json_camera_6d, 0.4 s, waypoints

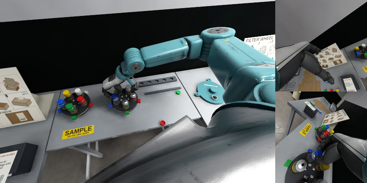R -117 19 534, 0 59 81, -100 3 -2, 20, tips 15 29 124, 23 63 125, 6 64 125. L -510 -37 102, 0 59 81, 52 69 -51, 96, tips 15 12 123, 21 -106 124, 4 -106 125. Base. Head -31 54. Camera 589, 0 -59 -81
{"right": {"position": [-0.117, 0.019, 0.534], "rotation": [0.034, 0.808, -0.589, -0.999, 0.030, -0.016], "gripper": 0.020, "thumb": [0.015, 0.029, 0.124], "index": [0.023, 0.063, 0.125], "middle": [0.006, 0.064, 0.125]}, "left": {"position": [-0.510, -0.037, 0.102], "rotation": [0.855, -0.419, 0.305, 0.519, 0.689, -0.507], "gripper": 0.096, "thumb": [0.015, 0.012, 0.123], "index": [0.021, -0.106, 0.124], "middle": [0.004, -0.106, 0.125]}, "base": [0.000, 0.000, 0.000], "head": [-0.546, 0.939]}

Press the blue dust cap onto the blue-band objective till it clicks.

{"right": {"position": [-0.116, 0.025, 0.542], "rotation": [0.025, 0.806, -0.592, -1.000, 0.018, -0.018], "gripper": 0.005, "thumb": [0.019, 0.063, 0.109], "index": [0.021, 0.045, 0.118], "middle": [0.006, 0.049, 0.118]}, "left": {"position": [-0.509, -0.036, 0.102], "rotation": [0.855, -0.419, 0.306, 0.519, 0.689, -0.505], "gripper": 0.096, "thumb": [0.015, 0.012, 0.123], "index": [0.021, -0.106, 0.124], "middle": [0.004, -0.106, 0.125]}, "base": [0.000, 0.000, 0.000], "head": [-0.543, 0.938]}
